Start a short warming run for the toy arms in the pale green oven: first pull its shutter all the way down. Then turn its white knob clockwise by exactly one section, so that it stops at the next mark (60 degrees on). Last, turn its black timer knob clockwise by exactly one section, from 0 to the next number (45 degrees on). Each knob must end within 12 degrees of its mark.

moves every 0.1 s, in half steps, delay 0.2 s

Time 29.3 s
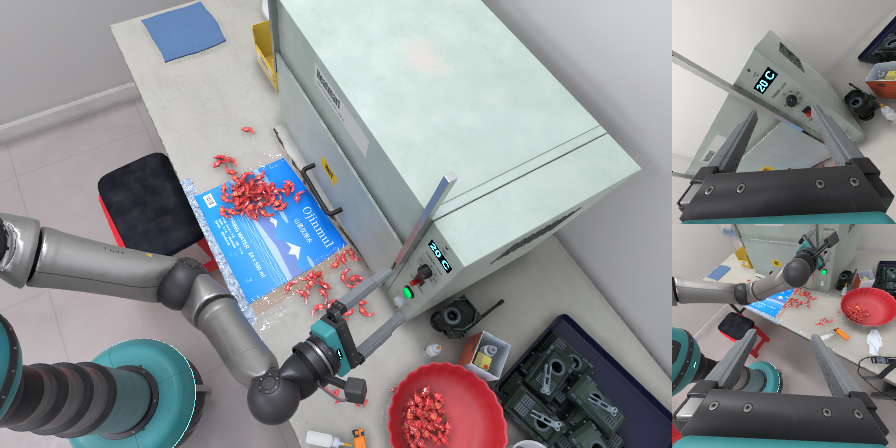C565 R462633208519560578585530456080e400638146 L535654291574518565535572440080e446669297

hold
hold
hold
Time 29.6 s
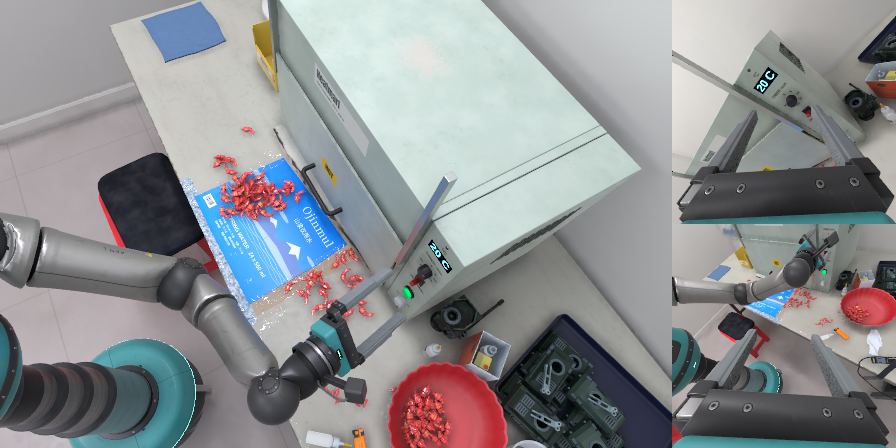C565 R462633208519560578585530456080e400638146 L535654291574518565535572440080e446669297

done
